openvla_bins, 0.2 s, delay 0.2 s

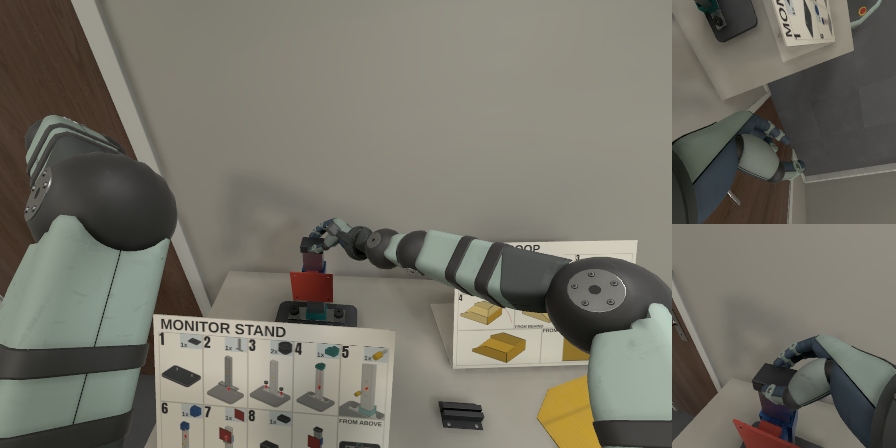R -48 40 673, -79 39 48, 12 -66 74, 27, tips 14 17 104, 20 55 105, 6 58 105, -9 36 46. L -445 64 512, -80 59 1, -37 -48 -80, 17, tips 12 -19 105, 13 -60 105, 6 -37 62, -8 -34 55. Base. Head 9 36. Camera 707, 0 -81 -59

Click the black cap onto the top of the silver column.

128 128 127 128 128 128 37 128 128 128 128 128 128 128 128 128 128 128 128 128 128 128 128 128 128 54 128 128 128 128 128 128 128 128 128 128 128 128 128 128 128 128 128
